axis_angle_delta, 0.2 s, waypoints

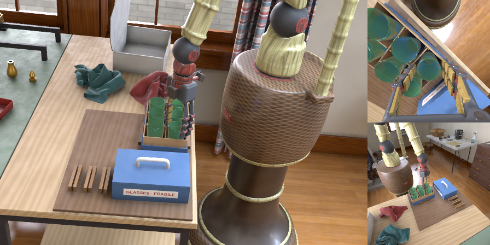R 441 97 870, 0 0 -100, -41 91 0, 67. Camera 928 1211 1729, -34 -75 -57, -93 35 11

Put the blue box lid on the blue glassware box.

position: 0.0 0.0 0.0; gripper: 7.1
